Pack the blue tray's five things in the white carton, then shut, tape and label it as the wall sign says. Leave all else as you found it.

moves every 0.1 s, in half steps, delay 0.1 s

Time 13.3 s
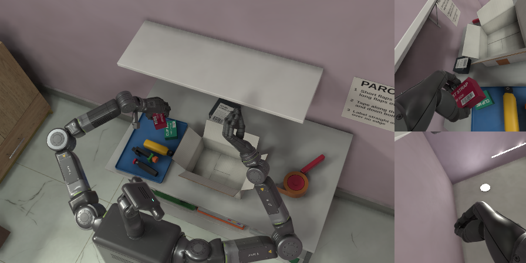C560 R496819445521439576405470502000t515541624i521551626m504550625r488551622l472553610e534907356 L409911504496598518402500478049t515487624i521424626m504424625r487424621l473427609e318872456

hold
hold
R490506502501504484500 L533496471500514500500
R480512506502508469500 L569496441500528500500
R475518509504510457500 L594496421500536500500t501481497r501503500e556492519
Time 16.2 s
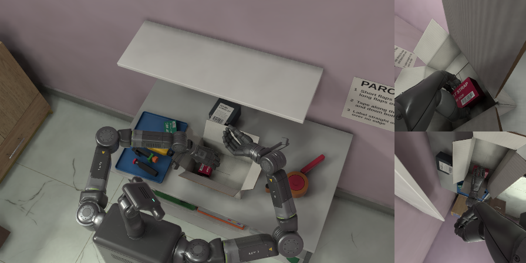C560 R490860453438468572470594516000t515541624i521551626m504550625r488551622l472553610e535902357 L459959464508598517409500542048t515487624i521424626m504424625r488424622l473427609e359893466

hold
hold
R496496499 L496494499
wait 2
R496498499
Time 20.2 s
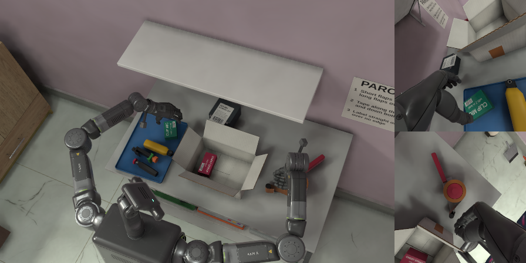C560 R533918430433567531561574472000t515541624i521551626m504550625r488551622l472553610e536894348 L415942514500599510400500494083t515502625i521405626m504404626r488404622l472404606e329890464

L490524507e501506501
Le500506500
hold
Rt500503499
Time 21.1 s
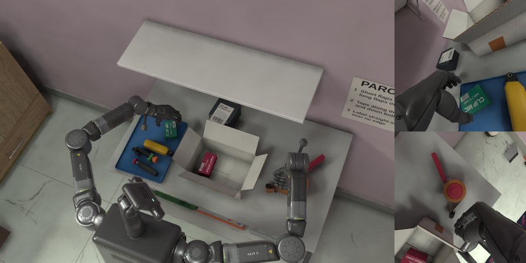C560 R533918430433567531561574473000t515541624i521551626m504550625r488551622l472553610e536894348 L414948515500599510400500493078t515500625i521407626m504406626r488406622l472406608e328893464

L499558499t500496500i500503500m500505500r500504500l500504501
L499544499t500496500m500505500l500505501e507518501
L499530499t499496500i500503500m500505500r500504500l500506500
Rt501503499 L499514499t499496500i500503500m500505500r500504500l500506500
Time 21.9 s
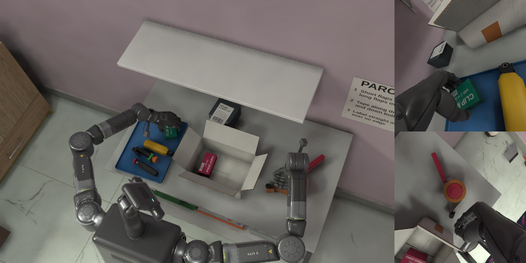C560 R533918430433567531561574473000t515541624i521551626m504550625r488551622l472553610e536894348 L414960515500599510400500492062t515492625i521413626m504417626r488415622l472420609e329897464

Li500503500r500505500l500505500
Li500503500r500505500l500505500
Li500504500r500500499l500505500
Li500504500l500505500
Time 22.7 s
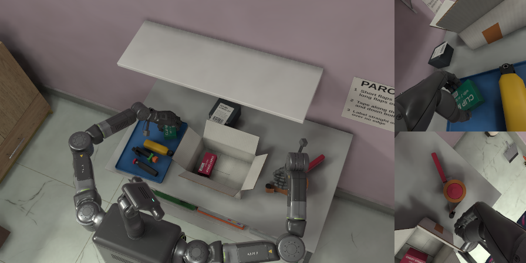C560 R533918430433567531561574472000t515541624i521551626m504550625r488551622l472553610e536894348 L414955515500599510400500493060t515492625i521418626m504417625r488418621l472423609e329895464

L500412494500506500500t501482499i500509499m500504499e499462499
L504400493500510500500t501482498i499513499m500506499r500502500l500501500e506456500
L507392490500514500500m501507499r500502500l500503500e513456501
L511388488500516500500e517460499
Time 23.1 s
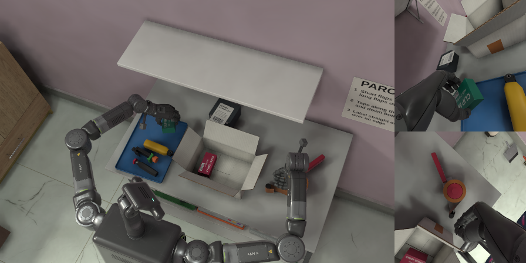C560 R533918430433567531561574472000t515541624i521551626m504550625r488551622l472553610e536894348 L415938514500599510400500498056t515489625i521418626m504418625r488421621l472422609e329888464

L511386488500518500500r500502500e523460499
L509388487500518500500e530454500
L508392488500516500500
L505418491500512500500
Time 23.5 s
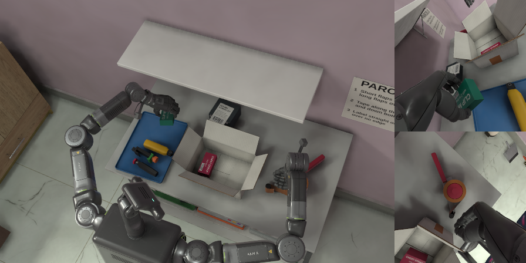C560 R533918430433567531561574473000t515541624i521551626m504550625r488551622l472553610e536894348 L417917512501599511400500510056t515490625i521419626m504419625r488423621l472423609e333879463

L501454496r500502500
L499482499
hold
hold
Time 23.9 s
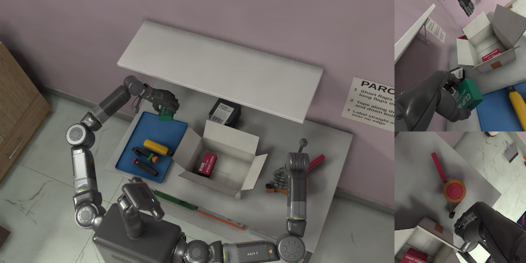C560 R533919430433567531561574472000t515541624i521551626m504550625r488551622l472553610e536894348 L417911511501599510401500512056t515490625i521419626m504419625r488424621l472423609e335877463

Lr500502500
hold
L497498497500502500500
L504498493
L530496468500506500500
L560496441500510500500
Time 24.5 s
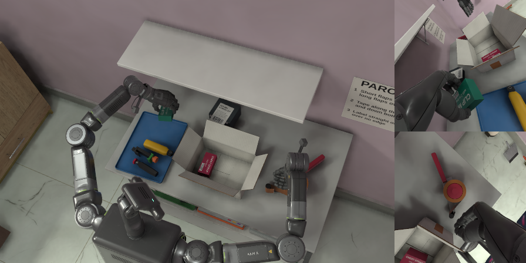C560 R533918430433567531561574473000t515541624i521551626m504550625r488551622l472553610e536894348 L418911511501599510401500513056t515490625i521419626m504419625r488426621l472423609e336877463

L581496420500512500500e531488502
L586496417501512499500e537484502
L584494417501512499500e542484501
L582494418499514499500e551488501
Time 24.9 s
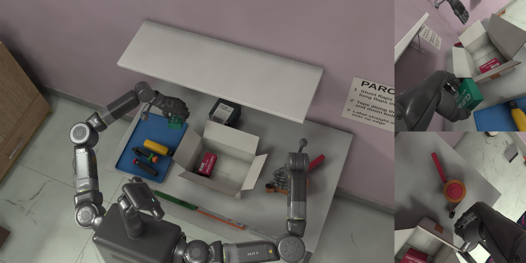C560 R533919430433567531561574472000t515541624i521551626m504550625r488551622l472553610e536894348 L433911496502599511402500521056t515490625i521419626m504419625r488426621l472423609e342875464

L582494418499514499500e555488500
L584496417500514500500e564492499
L582496418500512500500e566490496
L582494418501514499500e569488493
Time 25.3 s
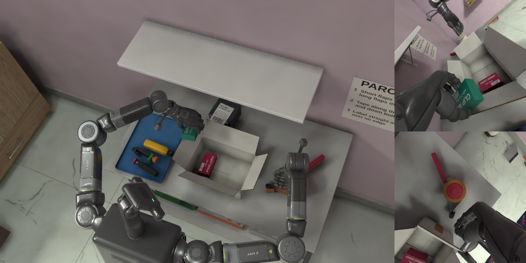C560 R533919430433567531561574472000t515541624i521551626m504550625r488551622l472553610e536894348 L449911481503599510404500530056t515490625i521419626m504419625r488426621l472423609e354873463

L581494420500514497500e572490491
L581498420499514499500e577494488
L575506428499512499500
L564524437500510500500
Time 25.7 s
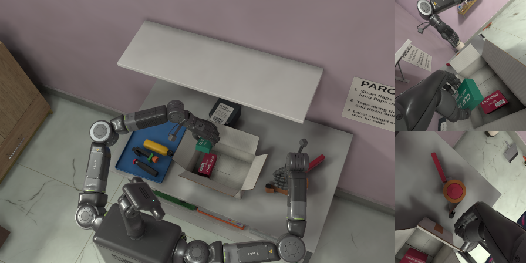C560 R533918430433567531561574473000t515541624i521551626m504550625r488551622l472553610e536894348 L466910465504599509408500538056t515490625i521419626m504419625r488426621l472423609e367871461

L547546453501506499500
L533564468501504499500
L518586481e523540505
L510596490e516544507
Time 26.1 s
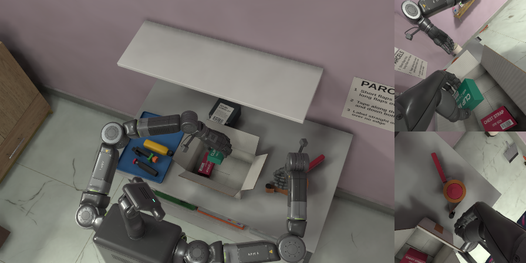C560 R533918430433567531561574473000t515541624i521551626m504550625r488551622l472553610e536894349 L475920457505599509409500542056t515490625i521419626m504419625r488426621l472423609e374876461

L505600494e513548507
L504596496e511548505
L503592497e513550504
L500584497t502483498m499505500r500501500e511546502
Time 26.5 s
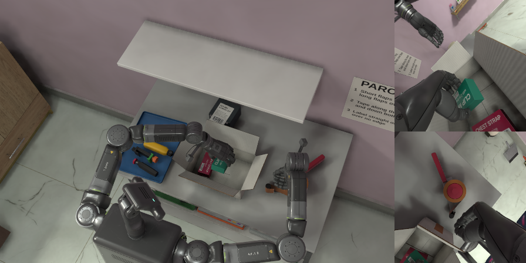C560 R533918430433567531561574473000t515541624i521551626m504550625r488551622l472553610e536894349 L476940456505599509409500542056t515490625i521419626m504419625r488426621l472423609e376885462

L497576497e510542501
L497568500e508538500
L497556500
L499544499
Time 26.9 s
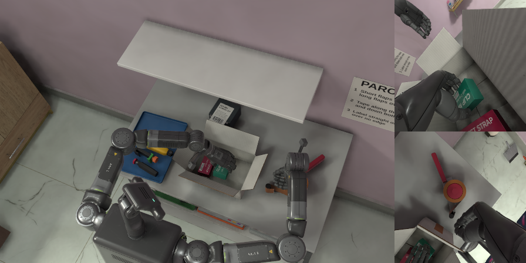C560 R533918430433567531561574473000t515541624i521551626m504550625r488551622l472553610e536894348 L477954456505599509409500542056t516490625i521419626m503419626r488427621l472423609e377892462

L497524497
L496512499t499482498i500512498m501505499r500499501
hold
hold
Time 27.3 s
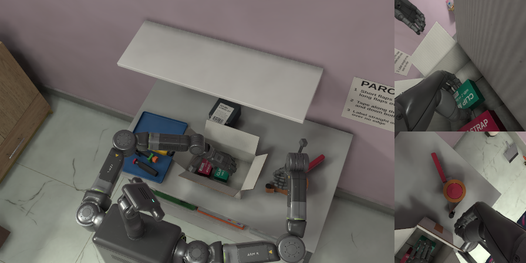C560 R533918429433567531561574473000t515541624i521551626m504550625r488551622l472553610e536894349 L477958455506599510409501542056t516490624i521420626m503419625r488427620l472423609e377894462

hold
L499498499500500500500
hold
hold
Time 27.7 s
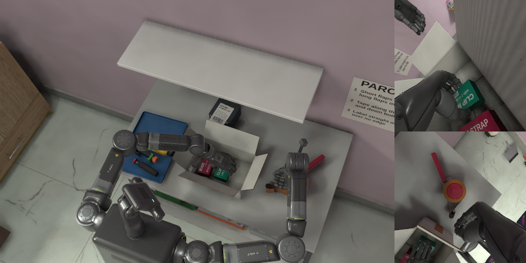C560 R533919430433567531561574473000t515541624i521551626m504550625r488551622l472553610e536894349 L477958456507599511409502542056t516490624i521420625m504420625r488428621l472423609e377894462

hold
L499496499500500500500
hold
hold
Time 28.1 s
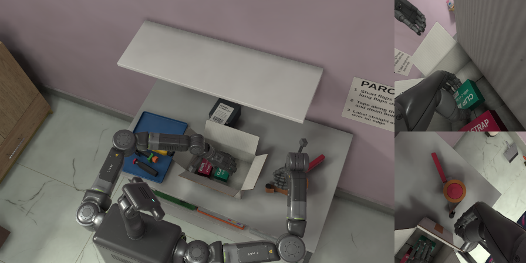C560 R533918430433567531561574473000t515541624i521551626m504550625r488551622l472553610e536894349 L478958456508599511409502542056t516490624i521420625m504419625r488427621l472423609e377894462

hold
hold
L499496499500500500500
hold
hold
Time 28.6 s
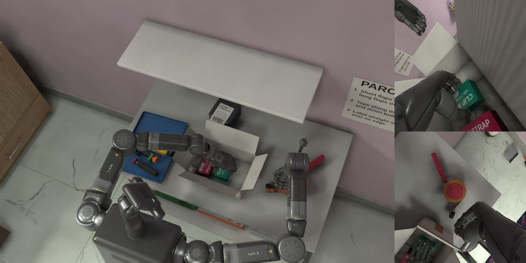C560 R533918430433567531561574473000t515541624i521551626m504550625r488551622l472553610e536894349 L478957456508599511409502542056t515490624i521420625m504419625r488427621l472423609e377894462

hold
L496500499t500489499i500507499m500503499
L493506499497500503500t500498500i500501500m500501500
L493508499497500506500t500501500i500499500m500499500r500499500l500499500
L493508499497500506500t500501500i500499500m500499500r500498500l500498500
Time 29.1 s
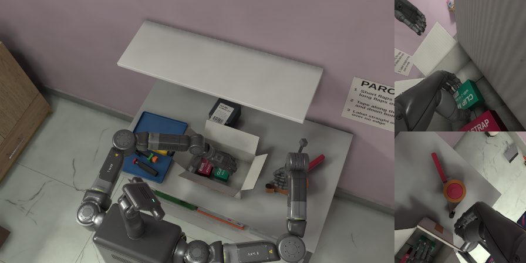C560 R533918430433567531561574473000t515541624i521551626m504550625r488551622l472553610e536894348 L477958456506599510409501542059t515492624i521418625m504418625r488427621l472423609e377894462

Lt500501500i500498500m500498500r500497500l500497500
Lt500502500i500498500m500497500r500496501l500497500
Lt500506500i500492500m500492500r500490501l500490500
Lt500505500i500493500r500482500l500487499
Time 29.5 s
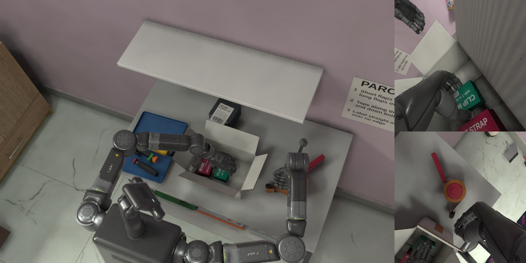C560 R533918430433567531561574473000t515541624i521551626m504550625r488551622l472553610e536894349 L477958456505599510409501542065t515495624i521415625m504415625r488426621l472418609e377894462

Lt500502500r500479500
Lm500499500r500482500l501496499
Lt500499500r499495500
L497494500r499502501
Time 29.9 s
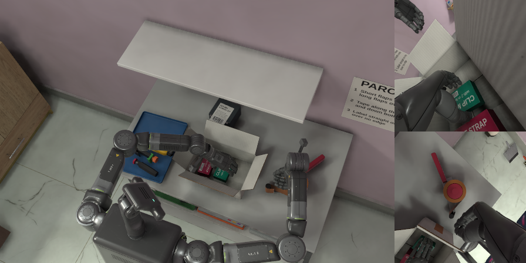C560 R533919430433567531561574472000t515541624i521551626m504550625r488551622l472553610e536894349 L477959456505599510409500542072t515497624i521410625m504410625r488405621l472408608e377895462

L497492500r500505501
L497488500
L499472499
L499440499
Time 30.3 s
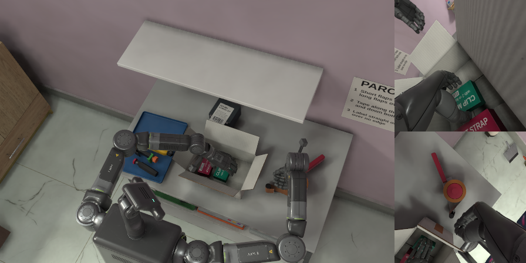C560 R533918430433567531561574473000t515541624i521551626m504550625r488551622l472553610e536894348 L477957456505599510409500542072t515497624i521410625m504410625r488410622l473408608e377894462

L499408499e499454499
L497386500e496440496
L496380499e498438493
L496376499e501438490
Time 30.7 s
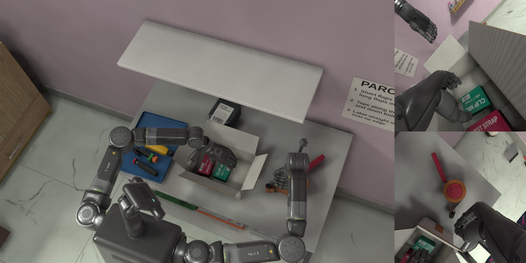C560 R533918430433567531561574473000t515541624i521551626m504550625r488551622l472553610e536894348 L477938456505599510409500542072t515497624i521410625m504410625r488410622l473408608e376883462

L493380499e501446490
L484392502e491454492
L468410508499494499500e473456497
L444432516499478499500
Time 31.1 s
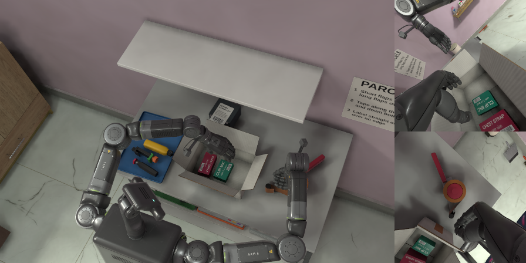C560 R533918430433567531561574473000t515541624i521551626m504550625r488551622l472553610e536894348 L474917456505599510409501541072t515497624i521410625m504410625r488410622l473408608e373873460

L419456522497464497500
L400478527497456494500
L388492532497452494500e375468498
L382500532497452494500e377468488
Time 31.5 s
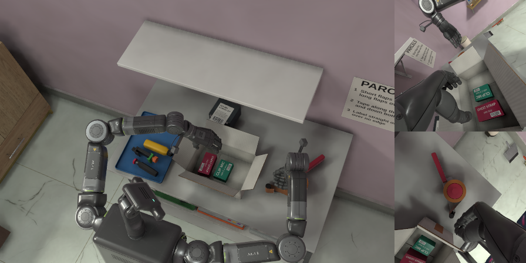C560 R533918430433567531561574473000t515541624i521551626m504550625r488551622l472553610e536894349 L457912462506599509401504515072t515497624i521410625m504410625r488410622l473408608e353866461

L382498532497452494500e378470479
L382500532497452494500e383478473
L382498532497452494500
L382498532497452497500
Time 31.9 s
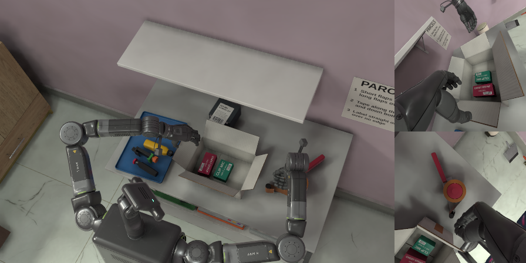C560 R533918430433567531561574473000t515541624i521551626m504550625r488551622l472553610e536894348 L435912468507599509402508484072t515497624i521410625m504410625r488410622l473408608e330862457

L382500532497452497500
L386506531497452497500e408510461
L392516530497454494500e412518459
L400530527498458496500
